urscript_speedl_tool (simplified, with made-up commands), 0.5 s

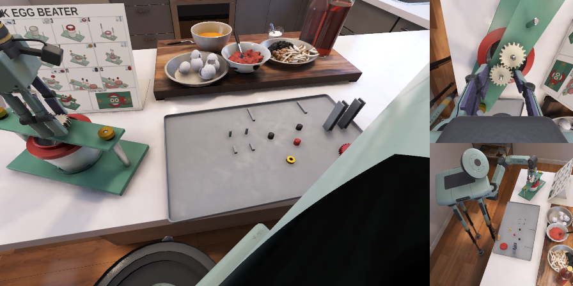R -334 270 288, -1 100 0, -25 0 97, 51. Base. Head -40 50. Camera 422, 0 77 64, 100 0 0

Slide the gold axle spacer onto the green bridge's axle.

speedl(in_tool([-0.071, -0.019, -0.047, 0.00, 0.00, 0.02]), a=5)
rq_move(177)
set_base([0.000, 0.000, 0.000])
set_head([0.00, 0.00])
